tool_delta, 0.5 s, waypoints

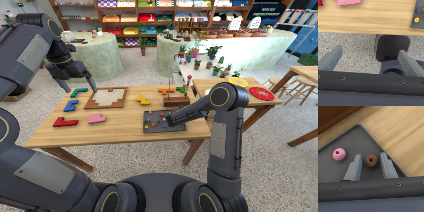R 155 650 494, 35 71 62, 87 0 -49, 36. L -345 292 377, 0 100 0, 100 0 1, 110. Camera 670, 0 73 69, 100 0 0

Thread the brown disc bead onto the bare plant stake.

R500500501500500500481 L500500500500500500500
